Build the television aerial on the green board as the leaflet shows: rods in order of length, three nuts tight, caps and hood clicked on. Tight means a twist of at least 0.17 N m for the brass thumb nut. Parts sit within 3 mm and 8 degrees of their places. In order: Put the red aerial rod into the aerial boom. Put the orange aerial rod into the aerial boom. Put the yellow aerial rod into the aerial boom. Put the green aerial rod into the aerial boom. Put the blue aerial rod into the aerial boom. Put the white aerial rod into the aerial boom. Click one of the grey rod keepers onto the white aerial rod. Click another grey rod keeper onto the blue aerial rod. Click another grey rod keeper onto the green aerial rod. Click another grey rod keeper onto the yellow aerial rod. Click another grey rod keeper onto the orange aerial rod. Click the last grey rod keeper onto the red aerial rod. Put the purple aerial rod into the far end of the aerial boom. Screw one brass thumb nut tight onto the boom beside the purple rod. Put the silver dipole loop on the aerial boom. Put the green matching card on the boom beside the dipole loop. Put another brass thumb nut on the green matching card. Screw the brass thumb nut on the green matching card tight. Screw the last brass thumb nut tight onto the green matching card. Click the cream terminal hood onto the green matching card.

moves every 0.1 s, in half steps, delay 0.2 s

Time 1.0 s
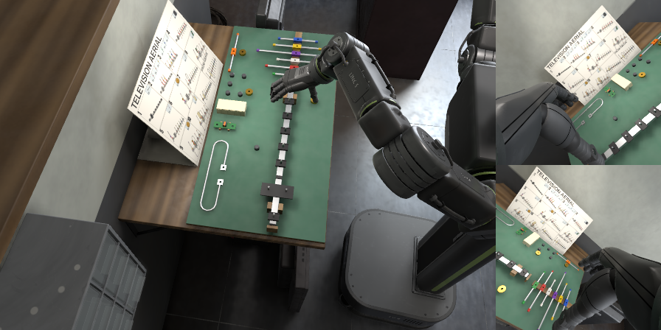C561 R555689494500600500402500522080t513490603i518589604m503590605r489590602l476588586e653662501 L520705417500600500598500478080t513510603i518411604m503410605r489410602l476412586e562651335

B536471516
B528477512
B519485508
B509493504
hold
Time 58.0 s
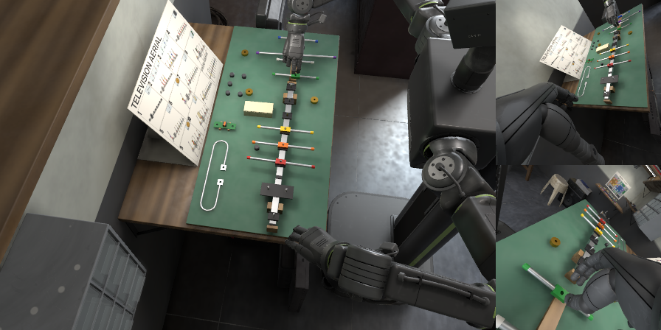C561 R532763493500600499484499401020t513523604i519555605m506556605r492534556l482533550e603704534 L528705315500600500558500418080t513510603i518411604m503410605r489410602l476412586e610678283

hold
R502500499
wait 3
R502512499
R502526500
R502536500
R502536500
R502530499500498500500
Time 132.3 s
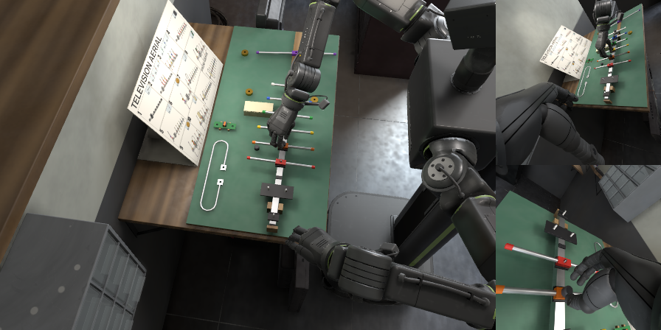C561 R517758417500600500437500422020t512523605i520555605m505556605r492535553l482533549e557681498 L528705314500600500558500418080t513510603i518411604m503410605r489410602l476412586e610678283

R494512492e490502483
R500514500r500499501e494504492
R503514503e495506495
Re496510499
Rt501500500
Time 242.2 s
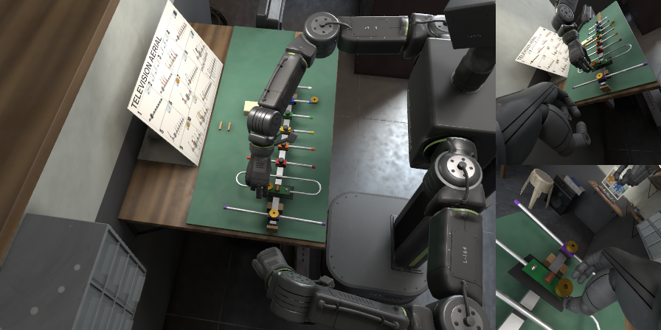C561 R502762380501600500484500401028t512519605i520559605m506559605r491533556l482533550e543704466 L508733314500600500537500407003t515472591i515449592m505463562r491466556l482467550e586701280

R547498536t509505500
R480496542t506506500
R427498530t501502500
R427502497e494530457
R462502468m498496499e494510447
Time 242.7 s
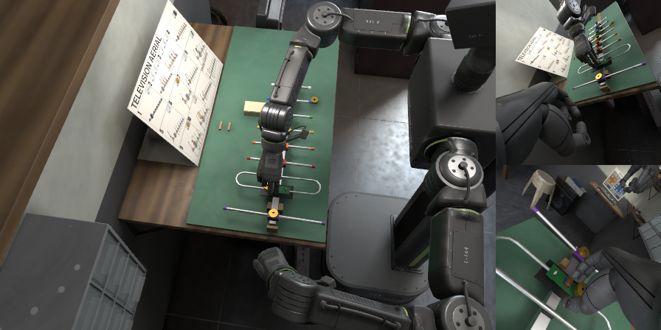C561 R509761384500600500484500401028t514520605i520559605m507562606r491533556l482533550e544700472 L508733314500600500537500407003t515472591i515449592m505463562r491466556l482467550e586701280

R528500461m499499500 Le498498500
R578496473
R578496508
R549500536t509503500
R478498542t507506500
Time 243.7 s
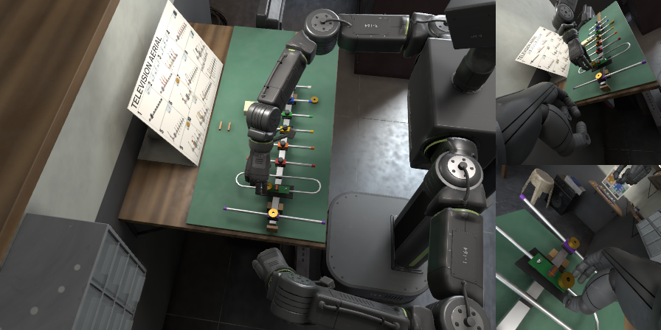C561 R501762383501600500484500401028t513519605i520560605m505560605r491533556l482533550e543704469 L508733314500600500537500407003t515472591i515449592m505463562r491466556l482467550e586701280

R578498508
R547498536t509504500
R478498542t507506500m500500501
R427500530t502502500
R427502497
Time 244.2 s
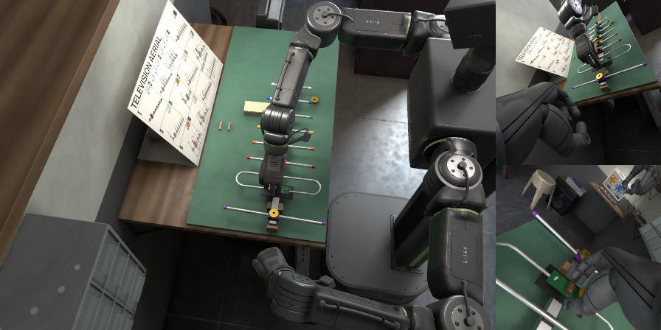C561 R511762383499600500484500401028t512518604i520559605m506559605r491533556l482533550e544699470 L508733314500600500537500407003t515472591i515449592m505463562r491466556l482467550e586701280

R462500468t499500500m499496499
R528498461e496486472
R578498473e501462504
R578498508
R547500534t509503500
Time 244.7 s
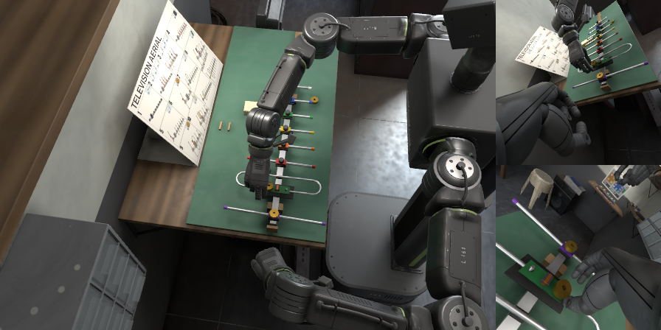C561 R504762380500600500484500401028t509518604i520559605m505559605r491533556l482533550e543704465 L507733314500600500537500407003t515472591i515449592m505463562r491466556l482467550e586701280

R478498540t506505500
R427500530t501501500
R427500497
R462500470
R530498462e497486470 Le500500500
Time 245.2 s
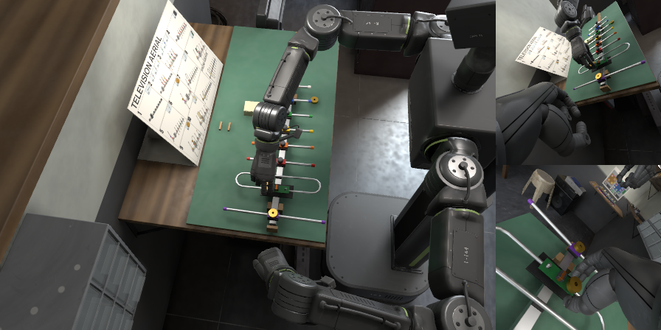C561 R504762384500600500484500401029t513519604i520562606m506561606r491533556l482533550e544702471 L508733314500600500537500407003t515472591i515449592m505463562r491466556l482467550e586701280

R578498473e501462504
R578498508
R547500534t508505500
R478498542t505506500
R427500530t501502500
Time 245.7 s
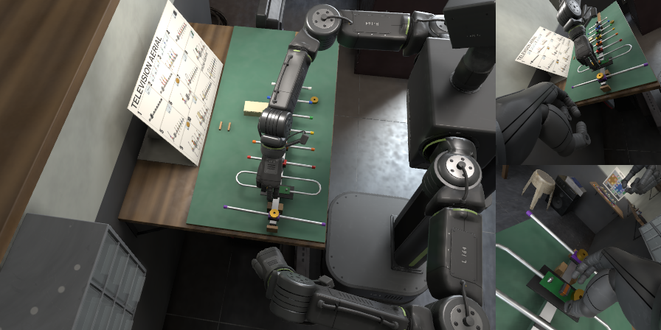C561 R511762381500600500484500401030t511517605i520559605m505559605r491533556l482533550e543699468 L508733314500600500537500407003t515472591i515449592m505463562r491466556l482467550e586701280

R427500497
R462500468
R528498459t500499500e497486470 Le498500501
R578498473e501464504
R580498509e504464534
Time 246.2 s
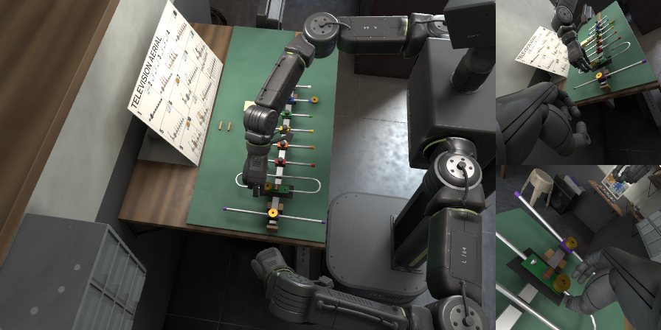C561 R501762381501600500484500401027t513520605i520559605m505559605r491533556l482533550e543704466 L507733314500600500537500407003t515472591i515449592m505463562r491466556l482467550e586701280

R547500536t509505500e506482543
R478498542
R427500530t501502500
R427500497
R462500468t499500500
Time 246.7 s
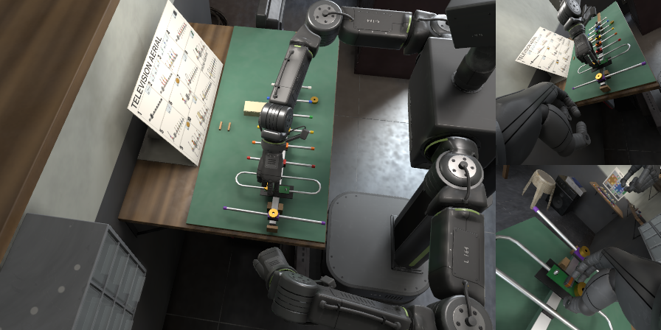C561 R508762384500600500484500401029t513519604i520559605m506563606r491533556l482533550e544699471 L508733314500600500537500407003t515472591i515449592m505463562r491466556l482467550e586701280

R528500461
R578498473e501468504
R578496508e503462530
R547498534t509504501
R478498542t506505500
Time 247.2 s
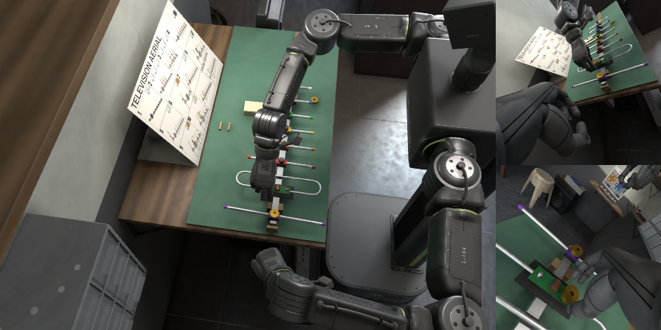C561 R508762380500600500484500401033t505513604i520559605m505559605r491533556l482533550e543701466 L507733314500600500537500407003t515472591i515449592m505463562r491466556l482467550e586701280

R427500530t502502500
R427502497t500501500
R460500468t499500500
R528498461e497486470 Le498500500
R578498473e501464504
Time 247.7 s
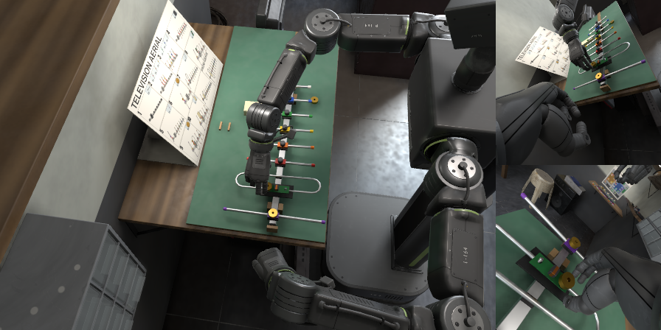C561 R501762383501600500484500401027t513520605i520560605m505560605r491533556l482533550e543703469 L508733314500600500537500407003t515472591i515449592m505463562r491466556l482467550e586701280

R578498508e505460532
R547500534t509505500e506486543
R478498542e501514521
R431500531t501501500
R450500504
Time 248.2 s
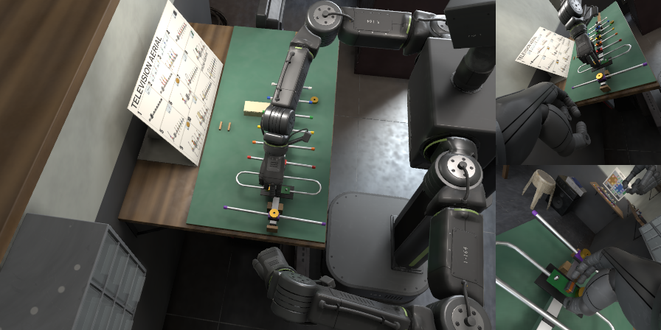C561 R511762383499600500484500401028t513519605i520559605m505559605r491533556l482533550e544698470 L508733314500600500537500407003t515472591i515449592m505463562r491466556l482467550e586701280

R497500485
R523500483
hold
hold
hold
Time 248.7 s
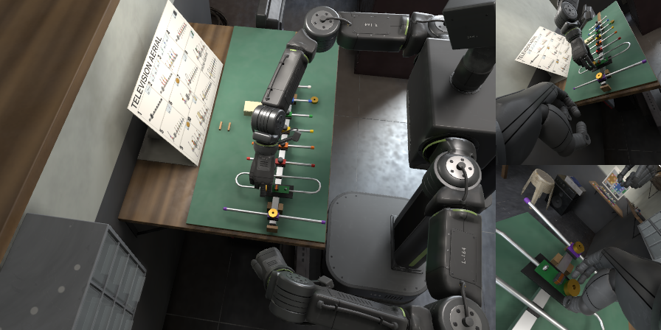C561 R506762382500600500484500401027t513519605i520559605m505559605r491533556l482533550e543701469 L508733314500600500537500407003t515472591i515449592m505463562r491466556l482467550e586701280

hold
R502498500
hold
R490498498
R467498492
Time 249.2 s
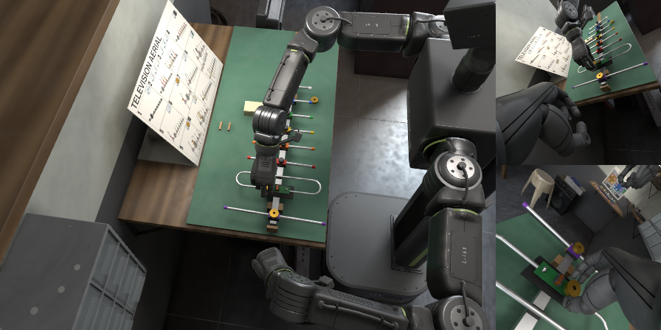C561 R506762382500600500484500401028t513519605i520559605m505559605r491533556l482533550e543701468 L508733314500600500537500407003t515472591i515449592m505463562r491466556l482467550e586701280

R483498486
R540500481e501482496
R571498496
R566498526t505504500
R517498539t511508500
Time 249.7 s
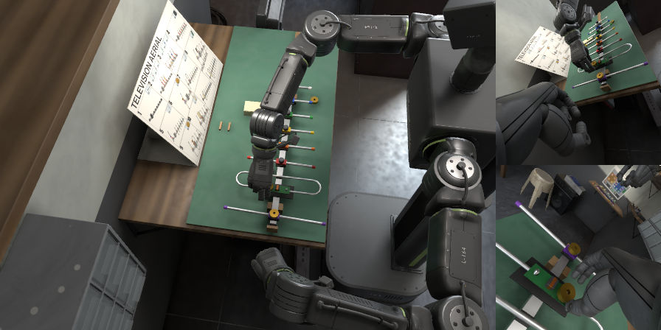C561 R506762380500600500484500401032t505514604i520559605m505559605r491533556l482533550e543702466 L507733314500600500537500407003t515472591i515449592m505463562r491466556l482467550e586701280

R448498539t503503500
R423500514
R438502483t499499500e492522447
R494500464e496498458
R560498463e499474487
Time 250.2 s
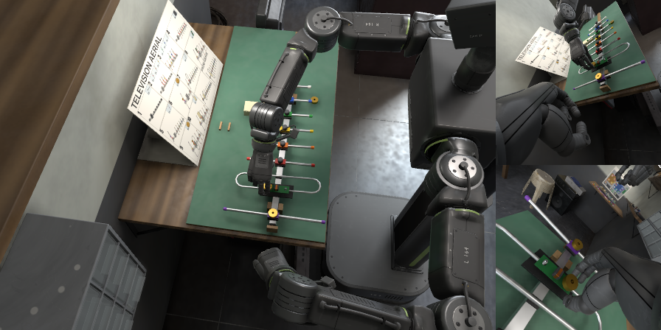C561 R502762384501600500484500401028t514520605i520561605m505560606r491533556l482533550e543702470 L508733314500600500537500407003t515472591i515449592m505463562r491466556l482467550e586701280

R585496489e503466521
R568498524e505470538
R513498540t508508500e504498534
R446498538t502503500e500526508
R434500519t500501500e495534485
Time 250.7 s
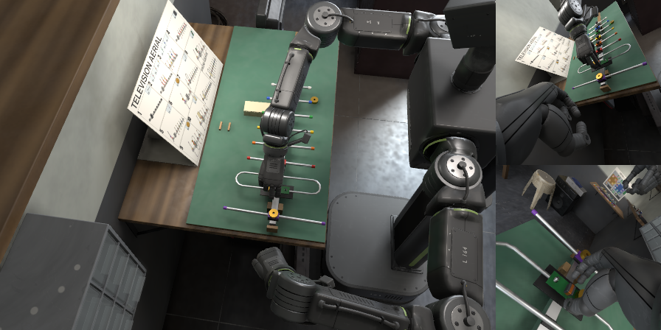C561 R512762382499600500484500401029t512518605i520559605m505559605r491533556l482533550e543698469 L508733314500600500537500407003t515472591i515449592m505463562r491466556l482467550e586701280

R473500493
R512500484500484500500t500503499i499495499m500498499
R524500487500456502500t501511498i499493499m500496499r500501498l501500498
R515498495500430502500t501517495i499491498m500493497r500500497
R506498501500418500500t501516495m500493497l501500498
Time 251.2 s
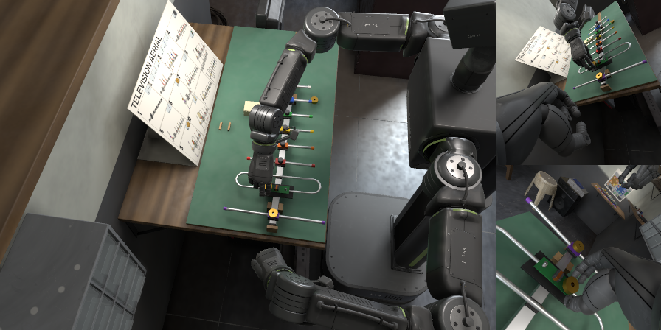C561 R505763383500600500490500400025t513521604i520559605m505559605r491533556l482533550e543702469 L507733314500600500537500407003t515472591i515449592m505463562r491466556l482467550e586701280

R504498501500432500500t503523491i499489496m499491496r500500498l500500498
Rt502523490i499487496r500500498l500500498
R506498501500512500500t501524490i499485495m500491497r500500498
R506498501500568500500t500525490r500500498l500500498
R506498501502602500500i498486496r500500498
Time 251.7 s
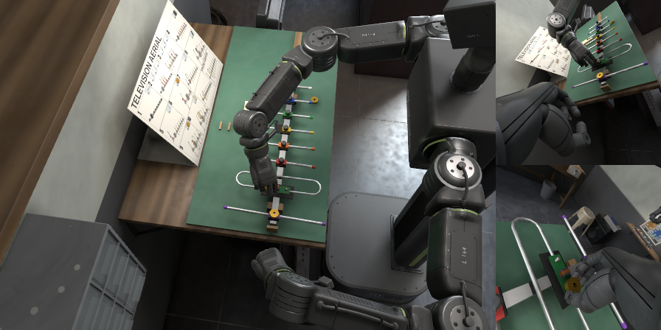C561 R506763383500600500535500406016t515526603i519556604m504553603r492533552l482533547e543710460 L507733314500600500537500407003t515472591i515449592m505463562r491466556l482467550e586701280

R506496501500612500500r500500498l500501498
R506498501498610501500e504416519
R506498501496604501500t508525489m499490496r500501498l500501498e503444505
R506498499496602499500e500482492
R502496500496582499500t512516495i499493498m499492498
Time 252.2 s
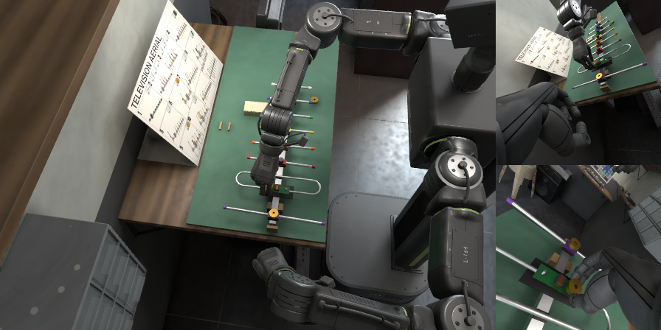C561 R506763383500600502460502409015t506527603i520554604m506555604r492533549l482534544e543699469 L508733314500600500537500407003t515472591i515449592m505463562r491466556l482467550e586701280

R500496500498552501500t513518494i499492498m499491497r500501499
Rt507509498i499496499m499495499
R502498500500504500500t499501500i499500500m500500499r500500501
R504498501502474500500t499500500i499501500m501501500r500499501
R503498503502436500500t500499500i499502500m501502500
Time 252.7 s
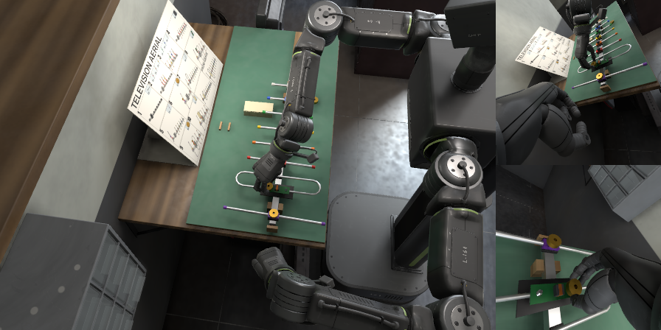C561 R507762383500600500424500435016t505526603i521553605m505556605r492535548l482535543e544696468 L508733314500600500537500407003t515472591i515449592m505463562r491466556l482467550e586701280

R501498504500408500500i500502500m500502500
R499498504498396500500
R498496501498392500500
R500498500498386500500m500499500
R502498500496380499500m500498500
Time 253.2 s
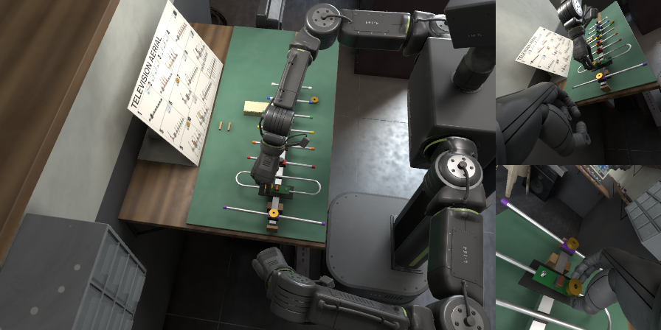C561 R506762383500600502471502404020t504525603i520557605m506558604r492534549l482535543e544701470 L508733314500600500537500407003t515472591i515449592m505463562r491466556l482467550e586701280

R506498499496408499500
R506498501496450499500
Rt502497500r500500501l500500501
R503498503i500499500
hold
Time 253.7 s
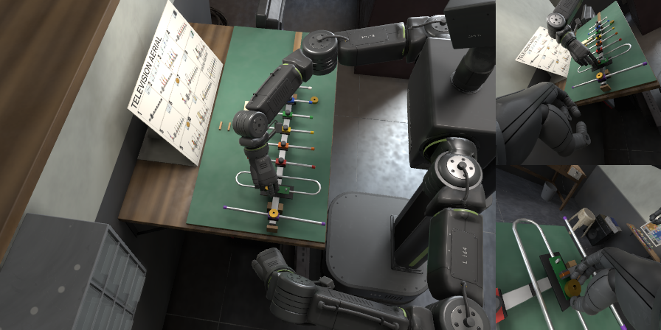C561 R506762383501600500537499407020t504524603i520557605m506557604r492534549l482535543e544713459 L508733314500600500537500407003t515472591i515449592m505463562r491466556l482467550e586701280

Rt507500501m500500501r500500506l501498506
Rt507503501i500496500m500497501
R503498503500502500500t505503501m500496501
R503498503500504500500t502499500i500496500m500495500
R503498503500506500500t502503499i499499499m500499499
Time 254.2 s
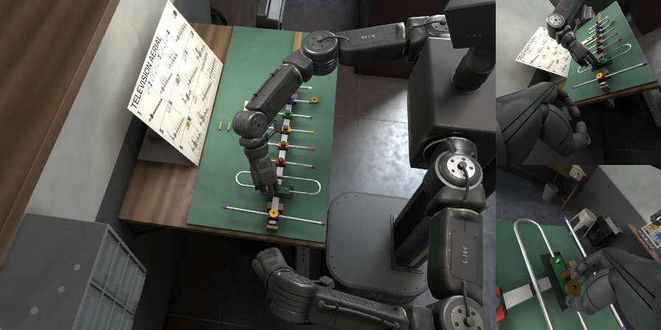C561 R506762383500600500537500407020t511523604i520555605m506555605r492534554l482533549e544713459 L508733314500600500537500407003t515472591i515449592m505463562r491466556l482467550e586701280

R503500503500510502500t503515496i499494498m499494497r500500499l500501499
R503498505500516502500t504526491i498489496m499490495r500500497l500500498e497490514
R503498503500526500500t504527490i498488496m499488495
R503498503500536500500t504519494i498491497m500491496l501500498
R504498501500544500500t505518494r500500498l501501498
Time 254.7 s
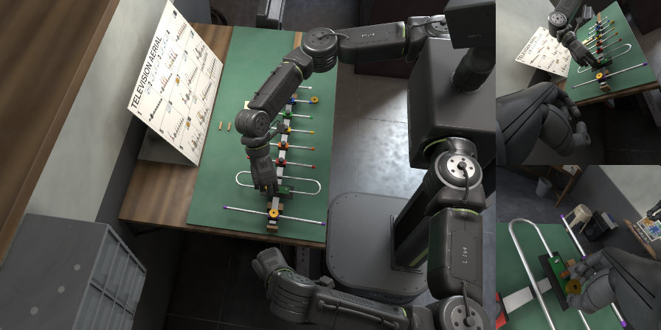C561 R506762383500600500529500404016t510525604i520554605m505554605r492534553l482533548e543713461 L508733314500600500537500407003t515472591i515449592m505463562r491466556l482467550e586701280

R504498501500546500500t507519493i499491497r500500498
R501498502500546500500t509523492i499490497m499489495r500500498l500500498
R501498502500546500500t511525490i498489496m499487494r500500498l500500498
R501498502500546500500t512526489i497489496m499485493r500500498
R501498502500546500500t513526489r500501498l500500498e500458510
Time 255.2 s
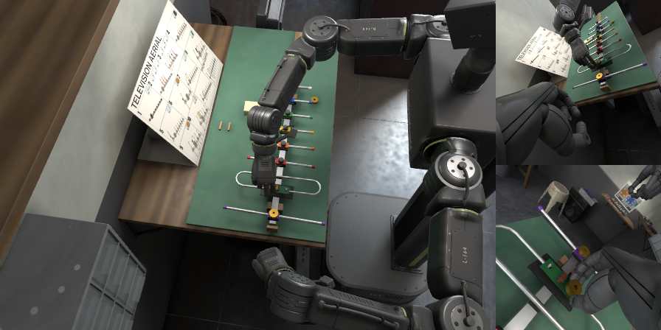C561 R506762383500600500496500400015t506526603i521552604m506555605r492534550l483533546e544709468 L508733314500600500537500407003t515472591i515449592m505463562r491466556l482467550e586701280

R501498502500538502500l500501499
R501496502498528501500
R500498502500520500500
R500498502500516500500t512526489m498483492r499501499l500501499
R500496502500516500500
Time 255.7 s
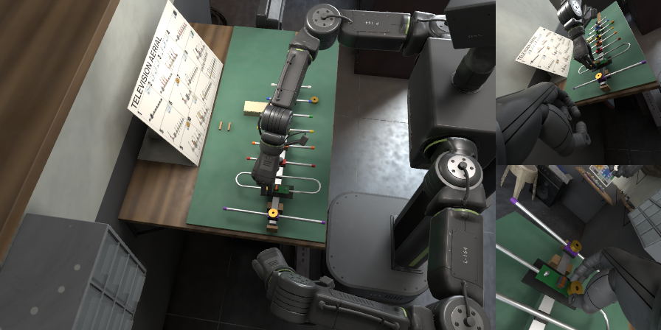C561 R507762383500600500467500405015t507526603i520551604m507556605r492535548l482534544e544701471 L508733314500600500537500407003t515472591i515449592m505463562r491466556l482467550e586701280

R500496502500516500500
R499498504500516500500
R499498504500516502500t513526488i499491497r500501499
R501498502500498500500
hold
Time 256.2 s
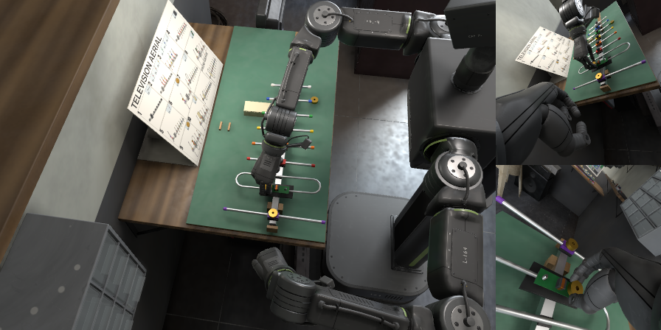C561 R507763383501600500457500410015t508526603i520551604m507556605r491535547l482535543e544698470 L508733314500600500537500407003t515472591i515449592m505463562r491466556l482467550e586701280

Rt514526488m497481491
hold
hold
R504498501t510520492i498493497m499486494
Rt503507498i499498499m500496498
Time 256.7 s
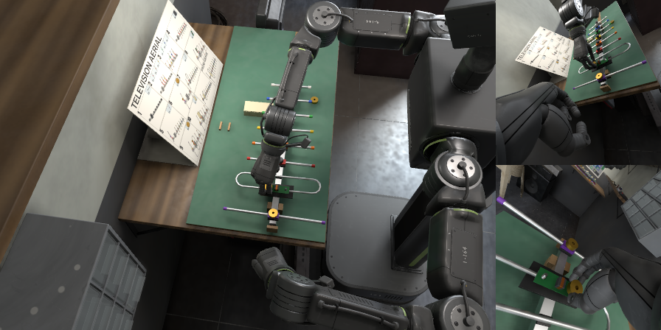C561 R507762383501600500459500409015t510526603i521551604m506556605r491536547l482535543e544699471 L508733314500600500537500407003t515472591i515449592m505463562r491466556l482467550e586701280

Rt499500500i499500500m501501500
Rt500499500i500501500m501502500
Rt501499500i500502500m501502500
Rt501498500i500503500m500502500
Rt501498500i500503500m500502500
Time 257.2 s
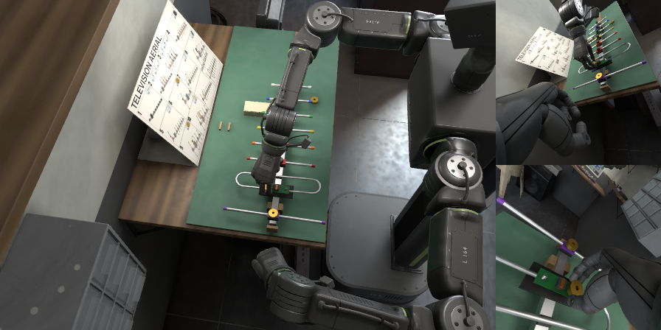C561 R507762383501600500459500409019t508523604i521552604m506558605r491536547l482535543e544699470 L508733314500600500537500407003t515472591i515449592m505463562r491466556l482467550e586701280

Rm500501500
Ri500501500m500499500
hold
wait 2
R509474514500498500500t501495500i500505500m500504500r500499503l500499503
R515452530500494500500t502495501i499506501m499504500
